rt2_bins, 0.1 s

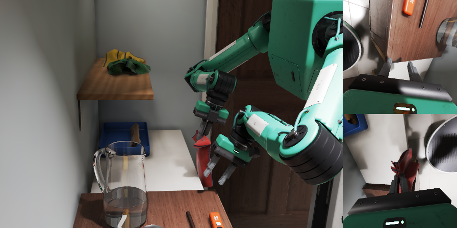R 400 -44 152, 31 0 -95, -95 0 -31, 6. L 392 161 102, 50 0 -86, 86 0 50, 45. Base. Camera 639 1175 618, -10 -95 -30, -99 10 2

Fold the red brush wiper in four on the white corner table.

0 134 128 121 128 131 128 242 128 128 128 128 128 128 150 128 128 128
